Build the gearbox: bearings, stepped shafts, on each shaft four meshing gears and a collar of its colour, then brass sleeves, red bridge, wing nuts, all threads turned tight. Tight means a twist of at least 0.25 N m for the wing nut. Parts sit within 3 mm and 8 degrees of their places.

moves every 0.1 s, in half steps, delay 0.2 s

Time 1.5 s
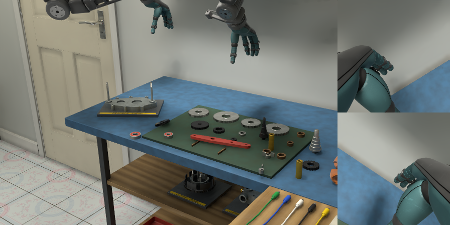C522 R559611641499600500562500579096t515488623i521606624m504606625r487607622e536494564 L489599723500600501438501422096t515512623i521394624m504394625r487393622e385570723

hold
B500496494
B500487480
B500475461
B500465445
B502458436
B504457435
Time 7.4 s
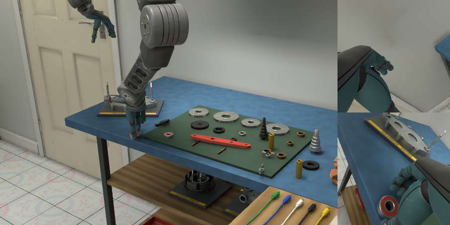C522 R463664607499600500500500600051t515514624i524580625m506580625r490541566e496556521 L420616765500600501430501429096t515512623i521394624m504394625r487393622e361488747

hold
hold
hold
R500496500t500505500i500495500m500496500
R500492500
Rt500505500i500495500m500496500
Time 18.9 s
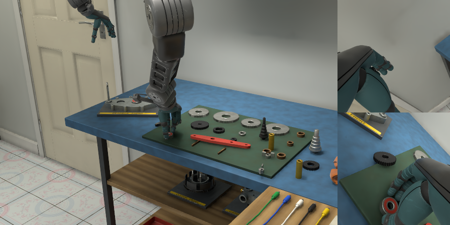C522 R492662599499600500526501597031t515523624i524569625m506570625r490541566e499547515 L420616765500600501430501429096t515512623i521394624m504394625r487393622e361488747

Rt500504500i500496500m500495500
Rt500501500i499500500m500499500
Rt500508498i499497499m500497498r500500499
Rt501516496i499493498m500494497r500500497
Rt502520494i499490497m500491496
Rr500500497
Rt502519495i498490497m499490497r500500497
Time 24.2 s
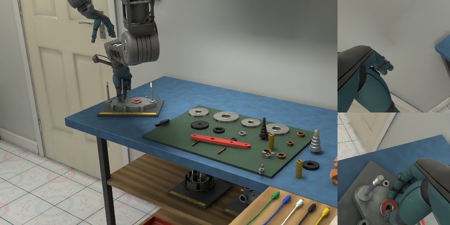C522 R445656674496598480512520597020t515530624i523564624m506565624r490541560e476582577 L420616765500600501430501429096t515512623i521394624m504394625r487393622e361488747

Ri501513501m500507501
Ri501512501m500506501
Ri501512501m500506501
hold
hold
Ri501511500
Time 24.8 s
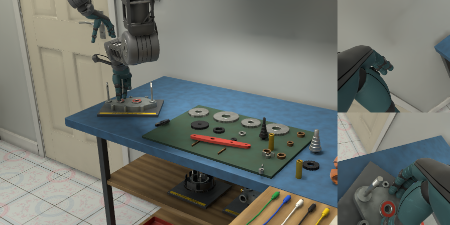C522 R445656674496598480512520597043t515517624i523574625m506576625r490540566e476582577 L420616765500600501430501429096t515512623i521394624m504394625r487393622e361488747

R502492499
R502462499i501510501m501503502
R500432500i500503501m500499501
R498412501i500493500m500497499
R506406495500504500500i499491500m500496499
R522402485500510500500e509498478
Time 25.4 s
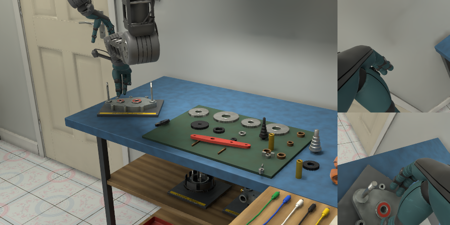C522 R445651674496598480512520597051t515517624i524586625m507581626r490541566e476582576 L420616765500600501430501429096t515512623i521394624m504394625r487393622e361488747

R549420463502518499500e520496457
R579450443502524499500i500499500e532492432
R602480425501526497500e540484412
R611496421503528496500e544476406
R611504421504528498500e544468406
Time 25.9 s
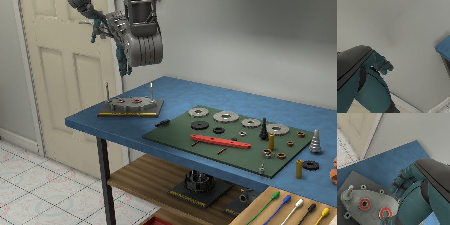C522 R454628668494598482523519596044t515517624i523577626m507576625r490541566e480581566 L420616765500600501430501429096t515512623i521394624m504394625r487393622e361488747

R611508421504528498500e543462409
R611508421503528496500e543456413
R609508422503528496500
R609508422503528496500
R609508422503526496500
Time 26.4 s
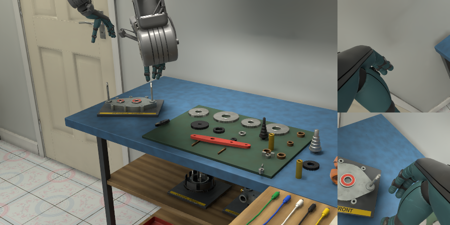C522 R481629648492599486545516588044t515517624i524577626m507576625r490541566e491572543 L420616765500600501430501429096t515512623i521394624m504394625r487393622e361488747

R609506422503526496500
R611506421503528496500
R611508421503528496500
R609508422503528496500e538432453
R609508422503528496500
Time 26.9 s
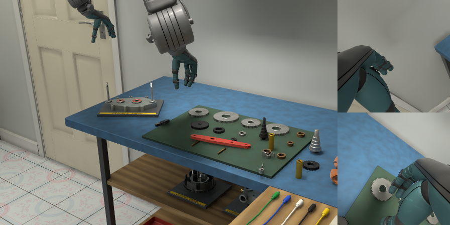C522 R509630628491599491565512575044t515517624i524577626m507576625r490541566e500558525 L420616765500600501430501429096t515512623i521394624m504394625r487393622e361488747

R609506422503528496500
R609508422503528496500
R609508422500528496500
R609508422500526496500
R609506422502526495500e525456488
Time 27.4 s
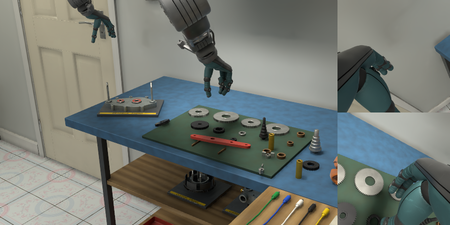C522 R537632609492600496582509557044t515517624i524577626m507576625r490541566e508542515 L420616765500600501430501429096t515512623i521394624m504394625r487393622e361488747

R608506420502528495500
R609506422500528496500
R607508423500528496500
R610506424500528496500
R609506422500528496500
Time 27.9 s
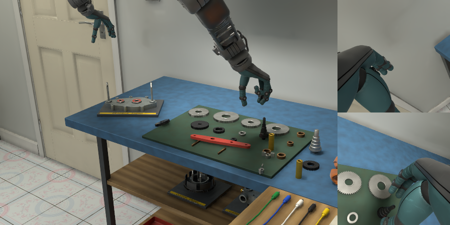C522 R564634589495600498593505536044t515517624i524577626m507576625r490541566e514532512 L420616765500600501430501429096t515512623i521394624m504394625r487393622e361488747

R609506422500528496500
R607508423500528496500
R605510423500526496500e517520523
R586520439500522496500e513530527
R553536462500516496500
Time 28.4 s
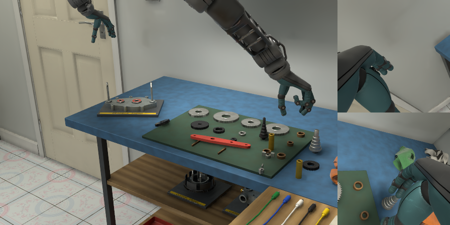C522 R592636569498600500599502513044t515517624i524577626m507576625r490541566e517533515 L420616765500600501430501429096t515512623i521394624m504394625r487393622e361488747

R520538486
R503524496499504498500
hold
hold
hold
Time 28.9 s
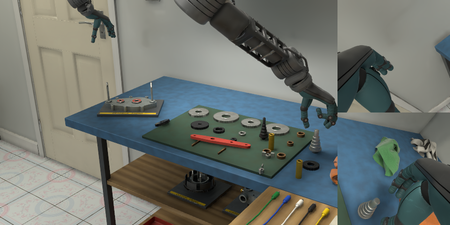C522 R604642560500600500600500501044t515517624i524577626m507576625r490541566e518540520 L420616765500600501430501429096t515512623i521394624m504394625r487393622e361488747

R500500500
hold
R503510507
R507524523
R508536531
R506538526
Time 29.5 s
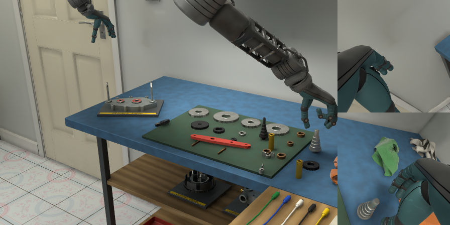C522 R605643560500600500600500500044t515517624i524577626m507576625r490541566e518541521 L420616765500600501430501429096t515512623i521394624m504394625r487393622e361488747

R503536512
R502534504
R501532502
R500532500
R500530500
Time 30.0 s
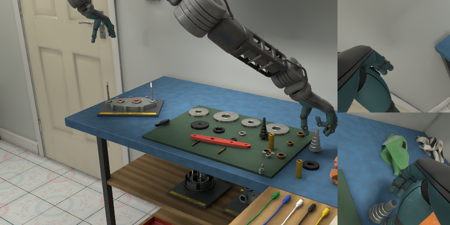C522 R606652565500600500600500500044t515517624i524577626m507576625r490541566e518550528 L420616765500600501430501429096t515512623i521394624m504394625r487393622e361488747

R502530499
R500524500
R500512500
hold
hold
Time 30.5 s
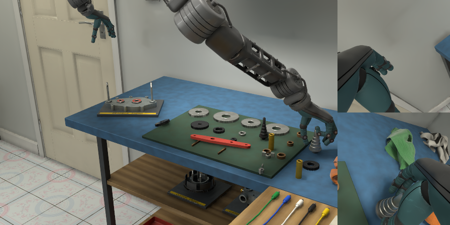C522 R606659566500600500600500500044t515517624i524577626m507576625r490541566e518555534 L420616765500600501430501429096t515512623i521394624m504394625r487393622e361488747

hold
R500502500t500505500i500494500m500495500
R500504500
Ri500494500m500495500
Rt500504500i500494500m500495500
Rt500504500i500494500m500495500
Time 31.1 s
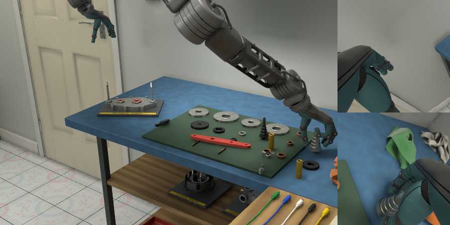C522 R606660565500600500600500500037t515521624i524572626m507573625r490541566e517555534 L420616765500600501430501429096t515512623i521394624m504394625r487393622e361488747

Rt500504500i500494500m500495500
Rt500504500i500494500m500495500
Rt500504500i500499500m500495500
Rt500502500m500495500
Rt500505499i499495499m500498499
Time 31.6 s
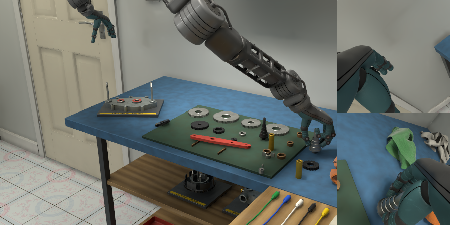C522 R606660565501600500600499500024t515526624i524565626m507565625r490541566e517555534 L420616765500600501430501429096t515512623i521394624m504394625r487393622e361488747

Rt501515496i499489497m499493497r500500498
Rt501521493i498487496m499490495r500500497
hold
Rt502520494m500489496r500500497
Ri499488496r500500497
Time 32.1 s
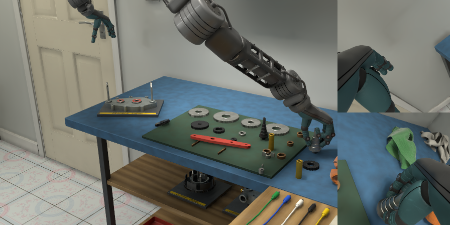C522 R606660566501600500600499500021t515528624i524563626m506564626r490541564e517556534 L420616765500600501430501429096t515512623i521394624m504394625r487393622e361488747

R500484500
R500456500r500500497
R504426498t503522493i497488496m499489494
R504408498t503524492i497486496m499487494r500501497
R490404507500494500500t504527490i497485495m499486493e512424441
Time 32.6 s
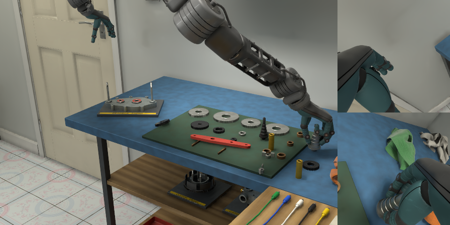C522 R606657566500600500600500500020t515528624i525562626m507564626r490541560e517554532 L420616765500600501430501429096t515512623i521394624m504394625r487393622e361488747

R469404524501484502500t504528489r500501498
R441422544501476502500t504528490i497485494r500501498
R415448563501472502500i497484494m499485493
R396474576500470500500
R393484577500470500500
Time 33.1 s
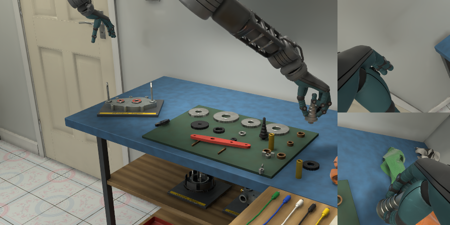C522 R601634569501600500600499509019t515528624i524562626m506564626r490542557e519535518 L420616765500600501430501429096t515512623i521394624m504394625r487393622e361488747

R395488577501470502500
R395490577501472502500e490500494
R394492579501472502500e490510498
R393492577501472502500e487518500
R393492577500470500500e484526503
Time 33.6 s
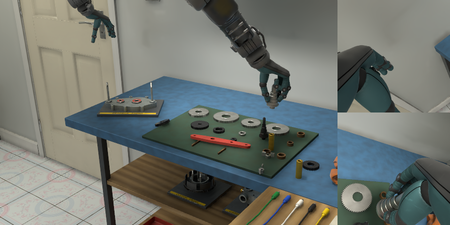C522 R574630589500600500594500534019t515528624i524562626m505563625r490542556e515531513 L420616765500600501430501429096t515512623i521394624m504394625r487393622e361488747

R393492577500470500500e481532507
R393492577501470502500e481536511
R395492577501472502500e478544515
R393492577501472502500e476550520
R393490577500470500500e474554525
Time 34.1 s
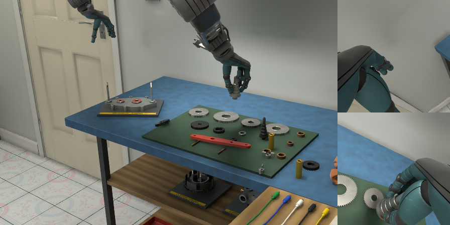C522 R547628608500600500582500557019t515528624i524562626m505563625r490542556e511538514 L420616765500600501430501429096t515512623i521394624m504394625r487393622e361488747

R393490577501470502500e474554530
R393492577501472502500e473560537
R393490577501472502500
R393490577500470500500
R393490577500470500500
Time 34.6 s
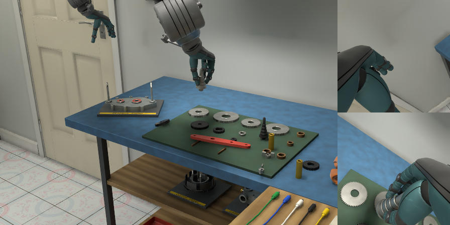C522 R520626628500600500566500575019t515528624i524562626m505563625r490542556e504552521 L420616765500600501430501429096t515512623i521394624m504394625r487393622e361488747

R393492577501472502500
R394492579501472502500
R393492577501470502500e472550571
R393490577501470502500e472546577
R395492577500472500500e470542581
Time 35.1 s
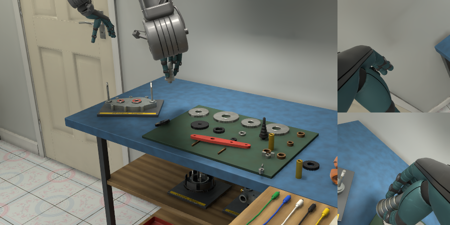C522 R493624647499600500545500589019t515528624i524562626m505563625r490542556e495567535 L420616765500600501430501429096t515512623i521394624m504394625r487393622e361488747

R396504576500472500500
R400524574501472502500
R422548555501474502500
R456566532501482502500
R485578510500490500500
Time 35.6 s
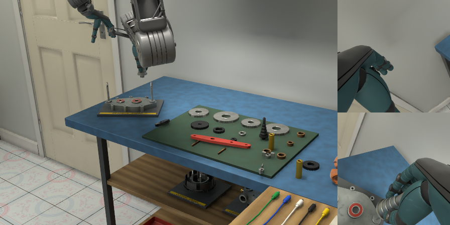C522 R466625667499600500521500598019t515528624i524562626m505563625r490542556e487578555 L420616765500600501430501429096t515512623i521394624m504394625r487393622e361488747

R498578501
R501572497
R502564499
R502546499
hold
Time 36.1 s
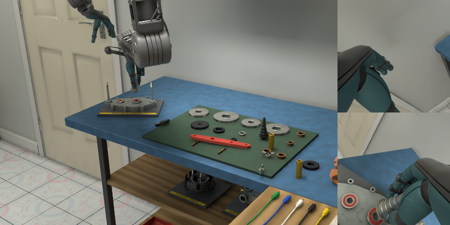C522 R460643671500600500512500599019t515528624i524562626m505563625r490542556e485579561 L420616765500600501430501429096t515512623i521394624m504394625r487393622e361488747

hold
Rt505528490i497483494m501486493r500501500
hold
hold
R500500500503500496500
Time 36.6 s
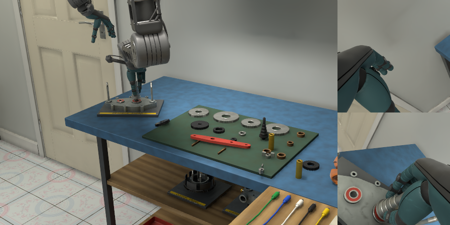C522 R460649671499600500512500599019t515528624i524562626m505563625r490543556e484580562 L420616765500600501430501429096t515512623i521394624m504394625r487393622e361488747

R502502499506500495500
R500500500506500495500
R500500500e503500496
R500504500e504500503
R500512500e502500504
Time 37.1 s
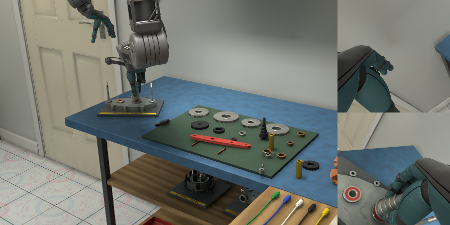C522 R461649671502600503512497599019t516528624i525562626m507563625r490543556e483579560 L420616765500600501430501429096t515512623i521394624m504394625r487393622e361488747

R500516500e497502504
R497520499e497502504
R498512501
hold
hold
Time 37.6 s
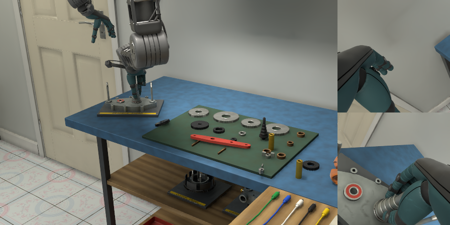C522 R461652671502600504512496599019t516528624i525562626m507562625r490543556e483580561 L420616765500600501430501429096t515512623i521394624m504394625r487393622e361488747

R500498500
hold
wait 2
R498500501t504525492i496485495m499489496
Rt502511497i498494498m500495498
Rt500499500i500501500m500501500
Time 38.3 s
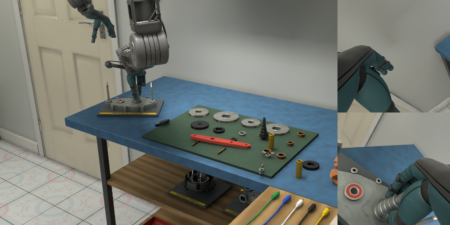C522 R461652671502600504512496599019t516528624i525562626m507562625r490543556e483580561 L420616765500600501430501429096t515512623i521394624m504394625r487393622e361488747

R500500500t500497500i501503500m500503500
Rt500496500i501505500m500505500
Rt500490500i500513499m500512500r500498504
Rt500492500i499510499m500509500r500499505
Rt500497500r500499505
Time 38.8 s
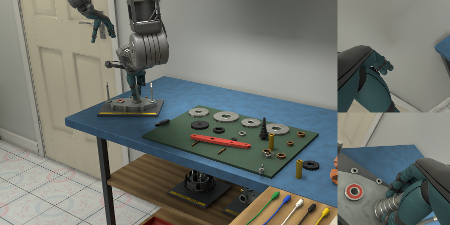C522 R461652671502600504512496599026t516524624i525565626m507565625r490543556e483580561 L420616765500600501430501429096t515512623i521394624m504394625r487393622e361488747

Ri499501500r500499505
Rr500499505
Rr500499504
Rt499501500
R500498500
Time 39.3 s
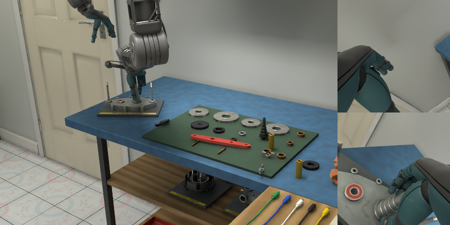C522 R461652671502600504512496599041t516519624i524575625m507574625r490541564e483580561 L420616765500600501430501429096t515512623i521394624m504394625r487393622e361488747

R500476500
R500446500
R501418497500502500500
R505406496500504500500
R532414474500508500500
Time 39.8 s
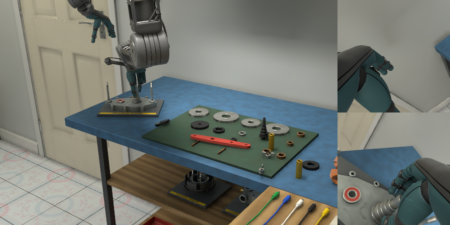C522 R461647671502600504512496599040t515520624i524575625m507574625r490541566e484579560 L420616765500600501430501429096t515512623i521394624m504394625r487393622e361488747

R568432448498510501500e545476441
R599462424498512501500e563462423
R611486416498514501500e564452416
R610504415498514501500e560444416
R610508415498514501500e557438420
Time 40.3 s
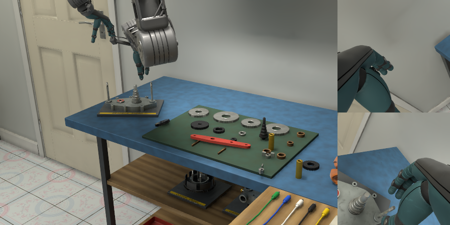C522 R472629662502600503519496598040t515520624i524575625m507574625r490541566e491575549 L420616765500600501430501429096t515512623i521394624m504394625r487393622e361488747

R612508414500514500500e555430425
R612508414500514500500e553424430
R610508415498514501500e550422438
R610508415498514501500e546420447
R610508415498514501500e542418453
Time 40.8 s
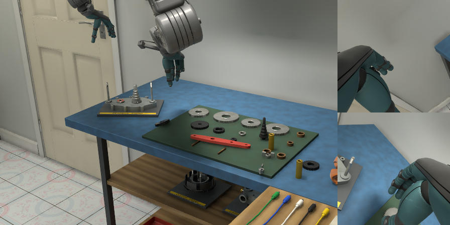C522 R500630640501600502531497595040t515520624i524575625m507574625r490541566e506558529 L420616765500600501430501429096t515512623i521394624m504394625r487393622e361488747

R612508414500514500500e539418461
R613508416499514498500e536422469
R612508414497514499500
R610508415498514501500
R610508415500516500500
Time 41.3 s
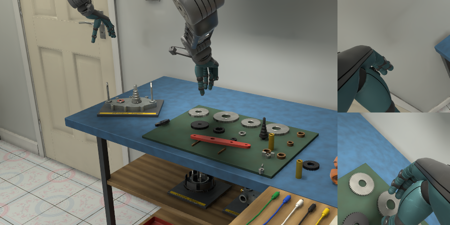C522 R528632618501600501542498591040t515520624i524575625m507574625r490541566e517538517 L420616765500600501430501429096t515512623i521394624m504394625r487393622e361488747

R610508415500516500500
R610508415498514501500
R611508416498514501500
R607508418500514500500
R580520435500510500500
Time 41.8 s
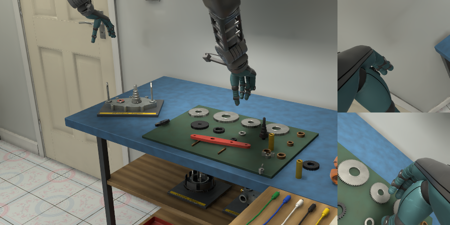C522 R556634597500600500554500584040t515520624i524575625m507574625r490541566e523523515 L420616765500600501430501429096t515512623i521394624m504394625r487393622e361488747

R550534461500506500500
R520532486500504500500
hold
R502502499
hold
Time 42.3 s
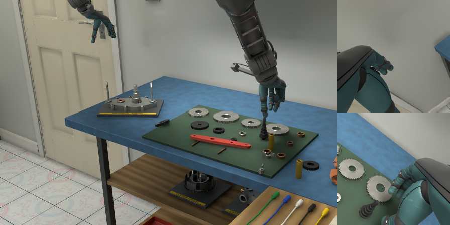C522 R573639583500600500560500580040t515520624i524575625m507574625r490541566e526522517 L420616765500600501430501429096t515512623i521394624m504394625r487393622e361488747

hold
R488518512t500503500i500499500m500499500
R480534523t501511498i499495499m499495499r500500499
R478544524t501506499i500497500m499498500r500499500
R491538513502500499500t500498500i500499500r500500501
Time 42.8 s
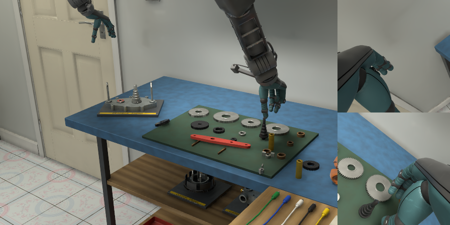C522 R573641583500600500560500580039t515520624i524574625m507574625r490541566e525524517 L420616765500600501430501429096t515512623i521394624m504394625r487393622e361488747

R497534504r500500501
R500532500
R501532502
R501530502
R500530500
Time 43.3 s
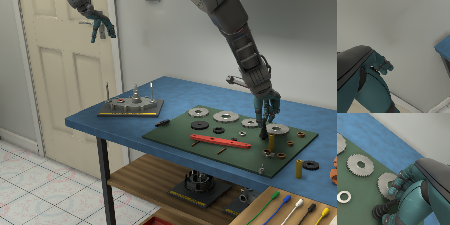C522 R570651587500600501560499580035t515522624i524572625m506572625r490540566e523534520 L420616765500600501430501429096t515512623i521394624m504394625r487393622e361488747

R499528498
R500518500
hold
hold
hold
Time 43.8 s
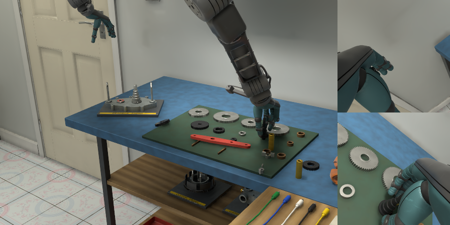C522 R570658587500600501560499580036t515521624i524572625m506572625r490540566e522539523 L420616765500600501430501429096t515512623i521394624m504394625r487393622e361488747

hold
Rt500505500i500496500m501496500
R499502498
Rt500505500i500496500m500496500
Rt500504500i500496500m500496500
Rt500504500i500496500m500496500
Ri500496500m500496500
